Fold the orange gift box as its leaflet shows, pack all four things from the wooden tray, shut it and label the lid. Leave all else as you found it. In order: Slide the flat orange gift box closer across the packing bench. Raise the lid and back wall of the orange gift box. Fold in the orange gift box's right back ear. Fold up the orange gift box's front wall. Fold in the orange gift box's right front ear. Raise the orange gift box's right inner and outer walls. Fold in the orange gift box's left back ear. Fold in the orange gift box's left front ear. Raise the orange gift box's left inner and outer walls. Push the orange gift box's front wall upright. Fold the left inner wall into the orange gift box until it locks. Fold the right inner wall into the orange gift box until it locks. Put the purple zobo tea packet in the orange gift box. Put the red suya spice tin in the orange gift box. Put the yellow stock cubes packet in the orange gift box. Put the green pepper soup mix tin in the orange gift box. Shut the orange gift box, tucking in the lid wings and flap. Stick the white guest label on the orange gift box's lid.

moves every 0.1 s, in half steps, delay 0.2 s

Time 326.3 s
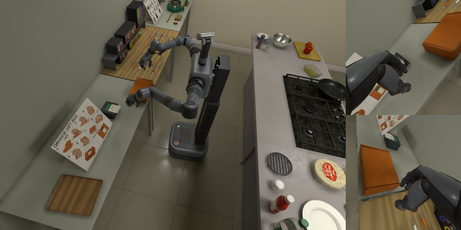C552 R455782611500600500416500445038t517518624i526571625m506573624r485572621e546749680 L442783495500600500585500447029t517478624i525434625m506432625r486433621e537718433

Rt500505500i500495500m500496500r500495500 Lt501487497i500505499m500503499 B499500492
Rt500505500i500495500m500496500r500495500 L498500501t500501500i500497501m500498500 B497500479
R501500502t500505500i500495500m500496500r500495500 L497500503m500497501 B495500464
Rt500505500i500495500m500496500r500495500 L500498506t499507502 B494500450
R504500505t500505500i500495500m500496500r500495500 B493500440
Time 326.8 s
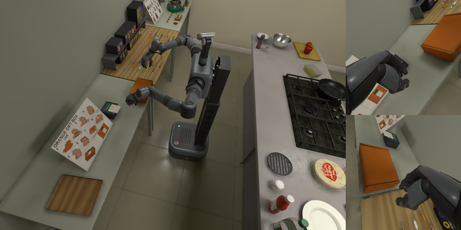C552 R459782615500600501414500448024t517525624i525563625m506566624r486564621e549749680 L441783500500600500583500444017t517469622i525436624m506435624r486433621e535718434

Rt500505500i500495500m500496500r500495500 B491501433
R501500502t500505500i499495500m500496500r500495500 B490501428
Rt500505500i499494500m500496500r500495500 B490501425
Rt500505500i499495500m500495500r500495500 B490501425
Rt500505500m500495500r500496500 L501500502 B491501428
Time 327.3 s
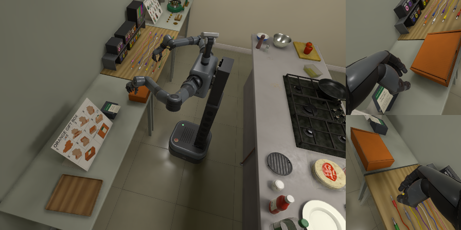C552 R482782642500600500404500470010t517532624i524556625m506560624r487557621e583749683 L437783534500600500567500426025t517474624i525433625m506433625r486433621e513719446

Rt500505500m500495500 B492501434
Rt500505500m500495500 B493501443
Rt500503500i500499500m500501500 L497500497 B493500454
Rt501509497i500494498m500498499 B495500466
R497498497t502519492i499488495m500495498 B497500479
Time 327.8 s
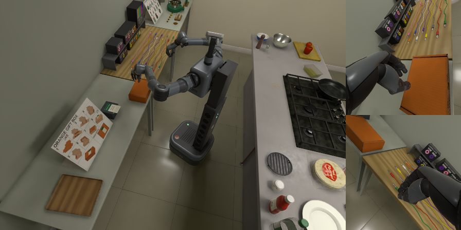C552 R512782663500600500400500495000t517539624i524552625m506553625r487552621e622749676 L441783570500600500547500412025t517474624i525433625m506433625r486433621e492719466

Rt502520492i499488495m500494498 L499500498 B498500494
Rt502510496i499493497m500498499 L497502497 B495500513
R497500497t501501499i500498499m500501500 B488500532
R499498493t501500499i500498499 L502498493502498499500 B482499549
Ri500498499 L505496490 B479499556
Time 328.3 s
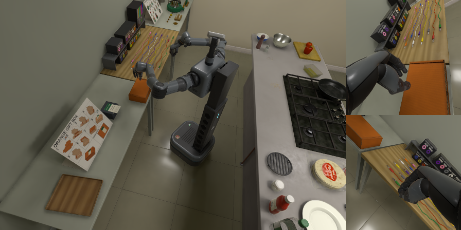C552 R517783664500600500400500498000t516543623i524552625m506551624r487552621e631749673 L443783573500600499544500410025t517474624i525433625m506433625r486433621e489718471

B480499552
L500500500 B485500536
B493500516
R498504510 L496502511
hold
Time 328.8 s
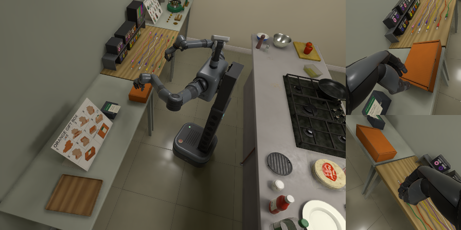C552 R506782642500600501402500481000t516541622i524552625m506552624r487552621e616749672 L450783540500600501559501419025t517474624i525433625m506433625r486433621e513718448

hold
hold
hold
hold
hold
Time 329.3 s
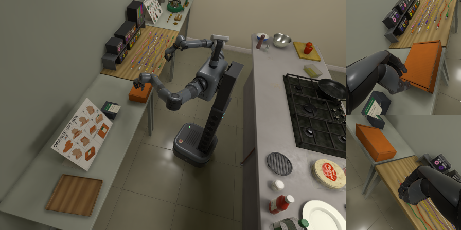C552 R506782644500600500402500482000t516541622i524552625m506552624r487552621e616749672 L450783542500600500559500419025t517474624i525433625m506433625r486433621e513718448

R481506493497492497500 L479512515507504502500
R461510478496484493500 L458524528517508504500
R441516464497476490500 L439536536525512508500
R426520455495470488500 L429542534529512510500
R415522449494466487500 L436542517532508510500
